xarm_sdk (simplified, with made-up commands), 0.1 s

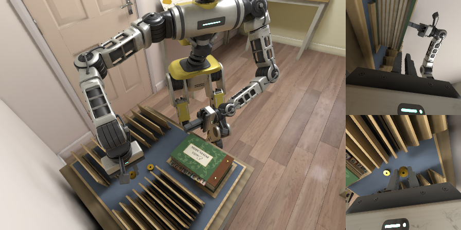R 487 -434 90, 0 0 -100, 29 -96 0, 23. L 350 -191 75, 22 -97 2, 6 4 100, 10. Base. Camera 804 -340 642, -69 14 -71, 28 96 -7
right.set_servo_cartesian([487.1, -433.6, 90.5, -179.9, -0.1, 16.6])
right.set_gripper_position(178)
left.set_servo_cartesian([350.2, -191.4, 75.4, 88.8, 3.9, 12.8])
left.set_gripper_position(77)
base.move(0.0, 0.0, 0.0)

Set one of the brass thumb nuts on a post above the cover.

right.set_servo_cartesian([493.0, -415.6, 121.5, -179.9, -0.1, 42.6])
right.set_gripper_position(0)
left.set_servo_cartesian([329.7, -163.7, 82.4, 88.7, 3.8, 12.8])
